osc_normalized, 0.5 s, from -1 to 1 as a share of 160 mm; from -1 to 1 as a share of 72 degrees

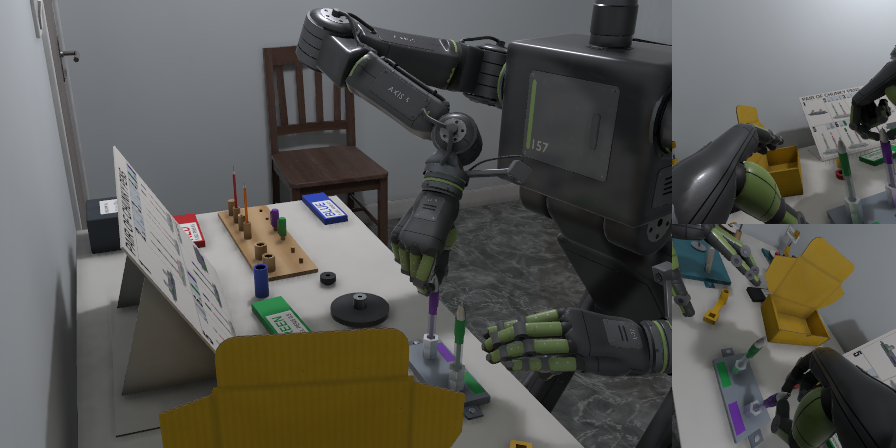R 377 15 121, -1 1 -100, 92 40 0, 1, tips 18 35 106, 18 57 108, 6 45 62, -10 42 56, -22 42 51. L 397 200 122, 42 -67 -61, -74 14 -66, 96, tips 15 12 123, 21 -106 124, 4 -106 125, -13 -107 122, -28 -104 102. Base. Camera 967 656 600, -51 -76 -40, -83 56 -1

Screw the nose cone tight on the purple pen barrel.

[-0.013, 0.004, 0.000, -0.007, -0.002, -0.789, 1.00, 0.000, 0.000, 0.000, 0.000, 0.000, 0.000, 0.000, 0.000, 0.000, 0.000, 0.000, 0.000, 0.000, 0.000, 0.000, 0.000, 0.005, -0.001, 0.000, 0.000, 0.000, -1.00, 0.000, 0.000, 0.000, 0.000, 0.000, 0.000, 0.000, 0.000, 0.000, 0.000, 0.000, 0.000, 0.000, 0.000, 0.000, 0.000, 0.000, 0.000]
